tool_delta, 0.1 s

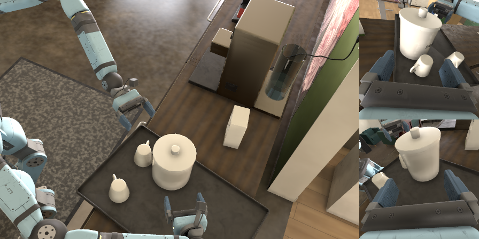R 122 1085 463, -20 24 95, 98 5 19, 94. L -30 1086 768, 63 21 -75, -75 -6 -65, 94. Camera 1225, 8 81 58, 99 -10 0

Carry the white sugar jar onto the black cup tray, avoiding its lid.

done
